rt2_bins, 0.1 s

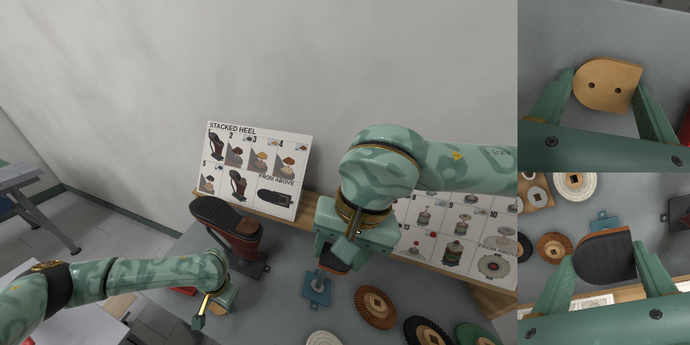R 334 -134 327, 0 0 -100, 34 94 0, 57. L 353 132 13, 0 -1 -100, 40 92 -1, 59. Base. Head 3 34. Camera 144 5 644, 83 4 -56, 5 -100 0

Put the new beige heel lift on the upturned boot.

0 128 128 128 128 128 128 158 128 128 134 128 128 128 153 128 128 128 128 128
